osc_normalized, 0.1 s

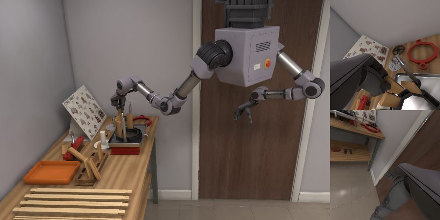R 161 -270 90, -9 14 -99, 100 2 -9, 96, tips 15 -12 123, 26 105 124, 5 106 125, -16 106 122, -40 102 103. L 646 347 202, 3 1 -100, -99 12 -2, 5, tips 15 -34 124, 21 -55 125, 5 -54 125, -12 -43 55, -28 -40 51. Base. Camera -770 1191 815, 71 -61 -36, -66 -75 -3

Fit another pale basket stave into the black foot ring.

[0.000, 0.000, 0.000, 0.000, 0.000, 0.000, -1.00, 0.000, 0.000, 0.000, 0.000, 0.000, 0.000, 0.000, 0.000, 0.000, 0.000, 0.000, 0.000, 0.000, 0.000, 0.000, -0.012, -0.006, -0.011, -0.001, 0.013, -0.010, 1.00, 0.000, 0.000, 0.000, 0.000, 0.000, 0.000, 0.000, 0.000, 0.000, 0.000, 0.000, 0.000, 0.000, 0.000, 0.000, 0.000, 0.000, 0.000]
